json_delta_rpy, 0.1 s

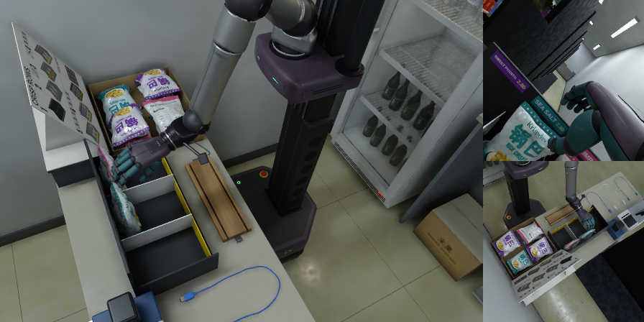R 641 205 1065, 56 -1 -83, 80 28 53, 60, tips 15 9 125, 21 84 125, 4 84 125, -13 85 122, -28 86 109. Base. Camera 683 838 1896, -32 -55 -77, -90 42 8

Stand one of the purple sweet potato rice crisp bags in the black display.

{"arm": {"grip": 0.63, "little": {"little_x": -0.2, "little_y": 1.0, "little_z": 0.0}}}
